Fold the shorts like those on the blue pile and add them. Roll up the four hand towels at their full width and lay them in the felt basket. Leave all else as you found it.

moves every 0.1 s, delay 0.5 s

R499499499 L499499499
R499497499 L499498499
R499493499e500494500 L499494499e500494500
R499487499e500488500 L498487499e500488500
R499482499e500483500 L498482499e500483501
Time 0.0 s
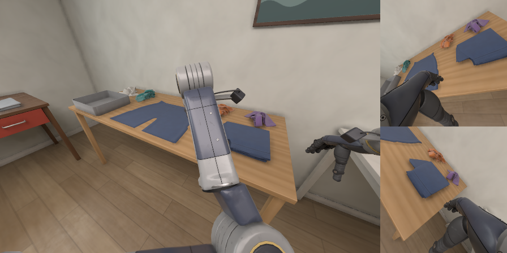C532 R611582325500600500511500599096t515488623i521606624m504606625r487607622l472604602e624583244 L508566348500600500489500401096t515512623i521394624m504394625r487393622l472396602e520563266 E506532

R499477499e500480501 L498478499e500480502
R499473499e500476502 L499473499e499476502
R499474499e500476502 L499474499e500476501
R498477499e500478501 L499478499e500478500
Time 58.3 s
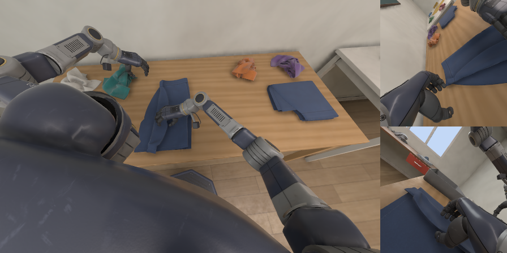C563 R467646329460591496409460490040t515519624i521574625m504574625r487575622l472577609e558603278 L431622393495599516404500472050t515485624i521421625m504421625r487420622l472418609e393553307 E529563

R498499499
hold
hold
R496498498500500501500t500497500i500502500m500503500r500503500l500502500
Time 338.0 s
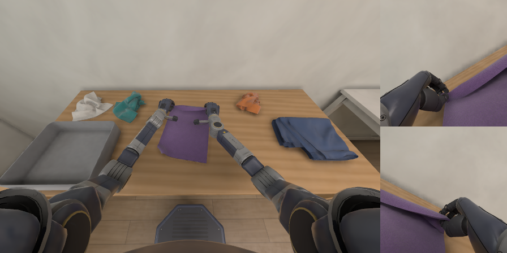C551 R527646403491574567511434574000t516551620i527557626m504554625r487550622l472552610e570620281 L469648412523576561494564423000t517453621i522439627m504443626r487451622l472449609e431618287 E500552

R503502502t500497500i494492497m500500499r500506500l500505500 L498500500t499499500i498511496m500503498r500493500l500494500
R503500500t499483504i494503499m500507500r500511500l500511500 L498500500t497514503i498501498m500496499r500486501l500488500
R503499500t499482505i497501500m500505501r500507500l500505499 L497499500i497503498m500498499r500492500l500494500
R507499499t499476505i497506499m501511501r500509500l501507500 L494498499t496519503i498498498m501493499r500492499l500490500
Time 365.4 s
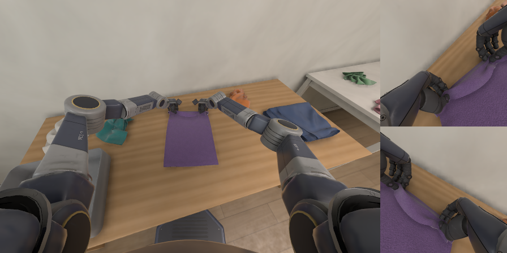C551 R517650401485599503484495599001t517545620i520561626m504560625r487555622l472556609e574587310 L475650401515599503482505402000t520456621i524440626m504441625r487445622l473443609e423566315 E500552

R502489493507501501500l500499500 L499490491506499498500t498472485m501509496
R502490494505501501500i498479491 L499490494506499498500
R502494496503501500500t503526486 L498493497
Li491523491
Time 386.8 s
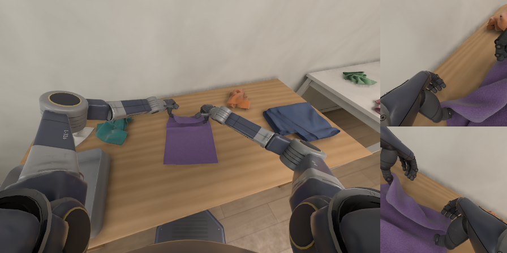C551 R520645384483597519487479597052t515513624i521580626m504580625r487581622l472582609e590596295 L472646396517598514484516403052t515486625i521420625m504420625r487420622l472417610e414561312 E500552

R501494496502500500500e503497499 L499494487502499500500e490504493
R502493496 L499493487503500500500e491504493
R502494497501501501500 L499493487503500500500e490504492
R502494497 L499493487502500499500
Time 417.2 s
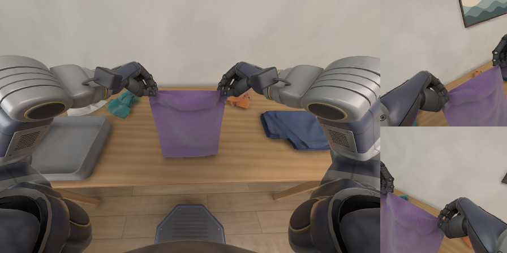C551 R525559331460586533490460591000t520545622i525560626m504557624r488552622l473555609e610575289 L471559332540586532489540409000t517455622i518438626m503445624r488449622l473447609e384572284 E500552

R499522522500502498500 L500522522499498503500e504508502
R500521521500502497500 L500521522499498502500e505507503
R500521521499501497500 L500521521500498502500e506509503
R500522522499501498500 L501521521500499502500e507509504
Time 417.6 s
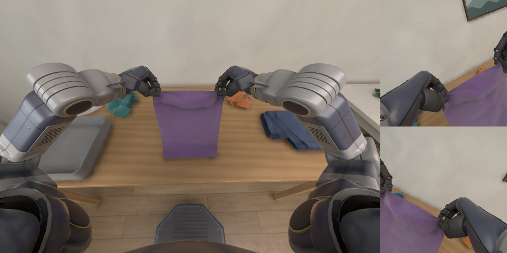C551 R525565339464587534491460591000t520545622i525560626m504557624r488552622l473555609e608580289 L471565340536587533490539409000t517455622i518438626m503444624r488449622l473447609e386576285 E500552

R500522522500502498500 L501521522499499503500e506508505
R500521522500502498500 L500522522499498503500e507507506
R500521522499501498500 L500522522500498502500e508507505
R499521522499501497500 L501521522500498502500
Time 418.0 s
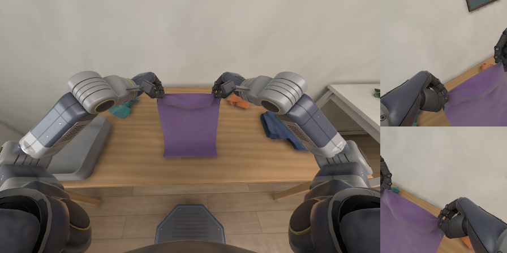C551 R525577351469589534492462592000t520545622i525560626m504557624r488552622l473555609e606585288 L471577351532589533491537408000t517455622i518438626m503444624r488449622l473447609e388580286 E500552

R499522522500502497500e494503505 L500521522499498502500
R500522522500502498500 L500522522499499503500
R500521522499501498500 L500521522500499503500
R500521522499501497500 L501521522500499502500
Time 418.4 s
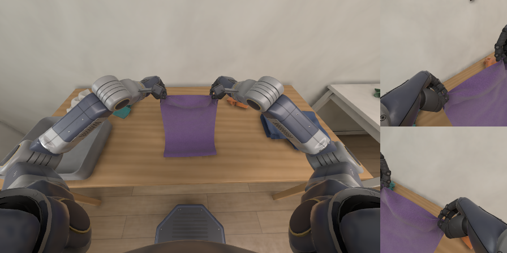C551 R525587361472590533492464593000t520545622i525560626m504557624r488552622l473555609e603589289 L471587361527591532491536407000t517455622i518438626m503444625r488449622l473447609e391584288 E500552

R500521521 L501521521499499502500
R500521520499501498500 L500521520499499502500e509500509
R500521520 L500521520499499502500
R500520521499501498500 L500520521499499502500
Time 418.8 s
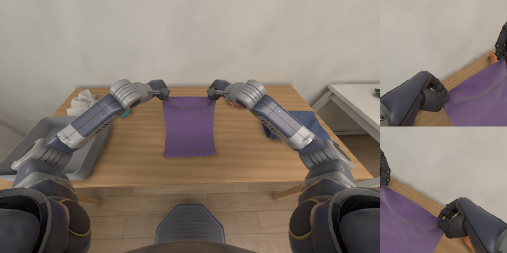C551 R525597371477592532493465594000t520545622i525560626m504557624r488552622l473555609e600590291 L471597372523592531492534406000t517455622i518439626m503444625r488449622l473447609e394586291 E500552

R500521521499501498500e490498509 L500520521499499501500
R499520520499500499500 L500521520499499501500
R500520520499500499500 L500521520498499502500
R500521520498501498500 L500521520
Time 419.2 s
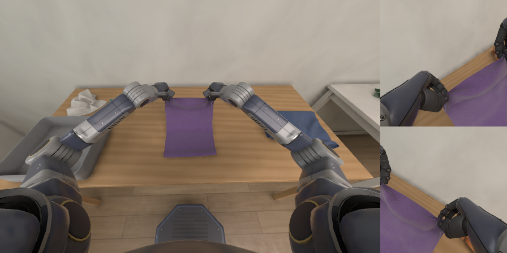C551 R525607381480593530493468594000t520545622i525560626m504557624r488552622l473555609e596592294 L472607381520593530491532406000t517455622i518439626m503444625r488449622l473447609e398588294 E500552

R500521521498501498500 L501520521499500502500
R500520521499501498500 L501521520499499502500
R500520520499501498500l500499500 L500520520499499502500e517497513
R500518518 L500519519e516496512
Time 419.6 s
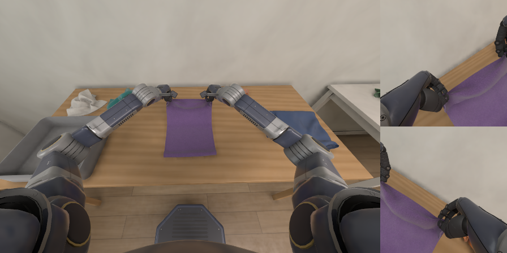C551 R525616391483594528493470595000t520545622i525560626m504557624r488552622l473555609e592592297 L472616391517594528492530405000t517455622i518439626m503444625r488449622l473447609e403589298 E500552

R500511511 L500510511500500501500
L500503502
hold
hold
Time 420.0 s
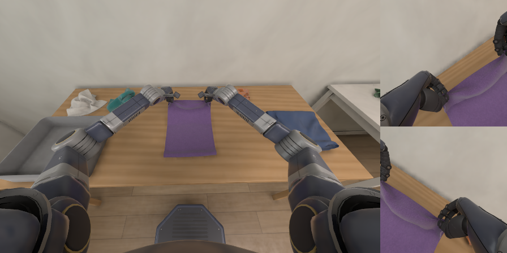C551 R525626400486596526493473596000t520545622i525560626m504557624r488552622l473555609e586592302 L472626401514596526492527404000t517455622i518439626m503444625r488449622l473447609e410589302 E500552

hold
hold
hold
hold
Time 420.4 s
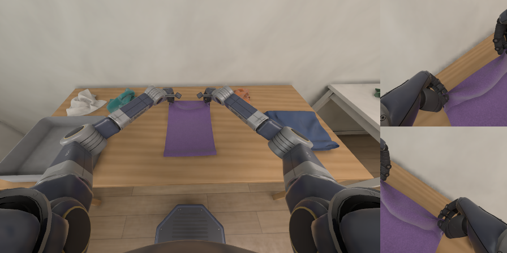C551 R525632406487596525493474596000t520545622i525560626m504557624r488552622l473554609e581591304 L472632406513596524491526404000t517455622i518439626m503444625r488449622l473447609e414588305 E500552

R500501507502500500500 L500501507502499500500
R500504515505500500500 L500504515505499499500
R499505518506500500500e488497507 L501506518506500499500
R500506518505501501500 L500506518506499500500
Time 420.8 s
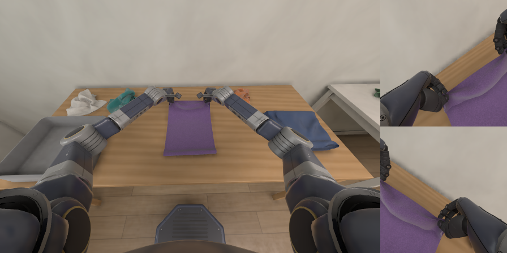C551 R525631406487596525493474596000t520545622i525560626m504557624r488552622l473554609e581592304 L472632406513596525492526404000t517455622i518439626m503444625r488449622l473447609e414588305 E500552

R500504519506501501500 L500504519506499500500
R500504519506501500500 L500504519506499499500
R500505520506501500500 L500504520506499499500
R500504519506501501500 L500505519506500499500
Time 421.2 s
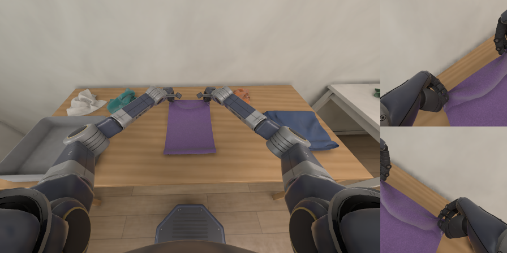C551 R525632410487595529493470595000t520545622i525560626m504557624r488552622l473554609e579592305 L472632410513595528492529405000t517455622i518439626m503444625r488449622l473447609e416589306 E500552

R500502511 L500502511504500500500
R500500502502500500500 L500499502
R501498498
hold
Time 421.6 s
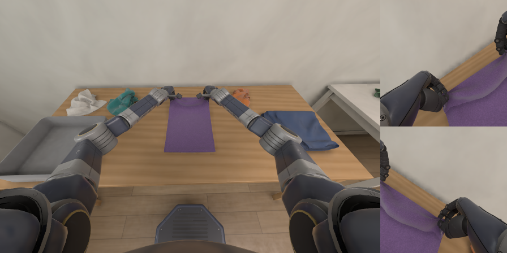C551 R525635419487592536494463593000t520545622i525560626m504557625r488552622l473554609e573591308 L472635419514592536494537407000t517455622i518438626m503444625r488449622l473447609e423589308 E500552

hold
hold
R499501492501500500500 L500502492501500500500
R499502486503500500500 L499502486503499500500
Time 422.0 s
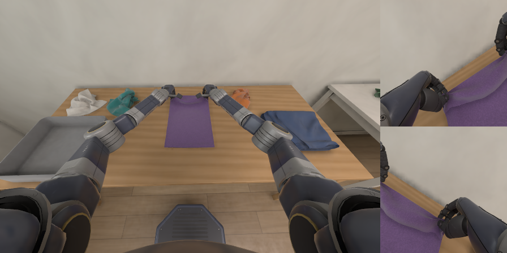C551 R525637424486590541495458591000t520545622i525560626m504557625r488552622l473554609e568590309 L472637424514590541494542409000t517455622i518438626m503444625r488449622l473447609e428589310 E500552

R500503483504501500500m500491496 L498502483504499499500
R500502483504501501500 L500502483504500499500i502526489
R500505484503500501500 L500504484503500500500
R500506485503500500500 L500506486503500500500
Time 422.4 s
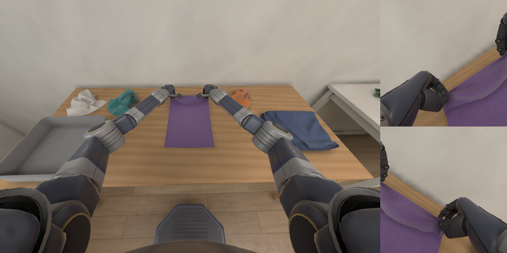C551 R525636425486590541495458590000t520545622i525560626m504557625r488552622l473554609e568590309 L472636425514590541494542409000t517455622i518438626m503444625r488449622l473447609e428589310 E500552

R500507486503500500500 L500507486504499499500e497515487
R499507486503500501500 L500507485504499499500e498515487
R500507486503500501500 L499507486503500500500e500516486
R500507486503500500500 L500507486502500500500
